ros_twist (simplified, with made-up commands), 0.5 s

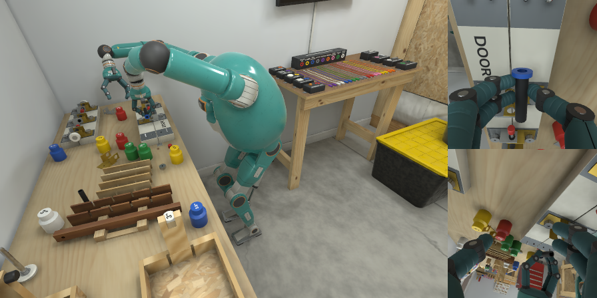R 536 -272 1020, 0 60 -80, -91 -34 -26, 72, tips 0 -45 145, 12 44 147, -12 45 146. L 430 -105 968, 1 -21 -98, 100 -3 1, 10, tips 0 13 145, 12 -15 146, -12 -14 146. Base. Camera 434 991 1443, -27 -77 -57, -92 38 -7

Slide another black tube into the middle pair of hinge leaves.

right_twist: {linear: {x: 0.039, y: -0.101, z: -0.039}, angular: {x: -0.36, y: -0.59, z: 0.97}}
right_gripper: {position: 0.072}
right_thumb: {thumb_x: 0.000, thumb_y: 0.000, thumb_z: 0.000}
right_index: {index_x: 0.000, index_y: 0.000, index_z: 0.000}
right_middle: {middle_x: 0.000, middle_y: 0.000, middle_z: 0.000}
left_twist: {linear: {x: -0.026, y: 0.017, z: -0.073}, angular: {x: 0.30, y: 0.00, z: 0.02}}
left_gripper: {position: 0.000}
left_thumb: {thumb_x: 0.000, thumb_y: 0.000, thumb_z: 0.000}
left_index: {index_x: 0.000, index_y: 0.000, index_z: 0.000}
left_middle: {middle_x: 0.000, middle_y: 0.000, middle_z: 0.000}
cmd_vel: {linear: {x: 0.000, y: 0.000}, angular: {z: 0.000}}
